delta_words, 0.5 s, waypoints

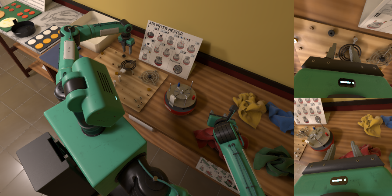R 357 786 466, 23 59 77, 96 0 -29, 52. L -137 935 1099, 0 100 -1, 86 0 -51, 44. Base. Camera 1887, 1 81 58, 100 -1 0

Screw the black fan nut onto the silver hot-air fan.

R right 0 L left 40 down 42 away 45 ccw 1 B500500500
